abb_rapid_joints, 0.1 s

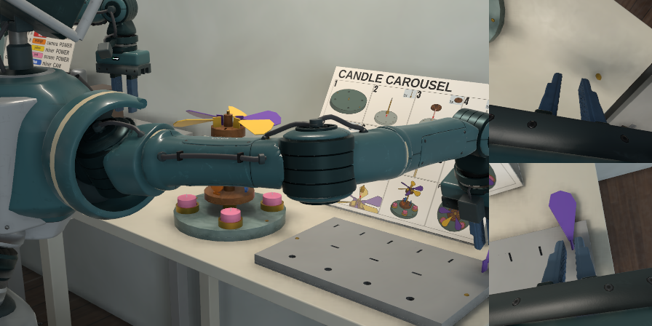R joints 117 75 -120 75 -80 66 -7, 517 -548 50, 37 3 -93, 7 -100 0, 14. L joints 139 54 -116 117 -59 92 78, 360 226 176, 0 0 -100, -34 94 0, 25. Torso joints 263. Base. Camera -450 -1049 496, 64 71 -29, 74 -67 -1
T_ROB_R: MoveAbsJ [116.5,74.8,-120.4,74.9,-79.9,65.9,-6.7], vmax, fine, tool0;
T_ROB_R: g_MoveTo 13.6;
T_ROB_L: MoveAbsJ [139.4,53.9,-115.8,117.5,-58.7,92.0,77.7], vmax, fine, tool0;
T_ROB_L: g_MoveTo 24.9;
Set_torso [263.1];
Set_base [0.0,0.0,0.0];

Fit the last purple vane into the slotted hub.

T_ROB_R: MoveAbsJ [115.8,74.9,-120.5,75.0,-80.0,64.9,-6.6], vmax, fine, tool0;
Set_base [0.0,0.1,0.0];
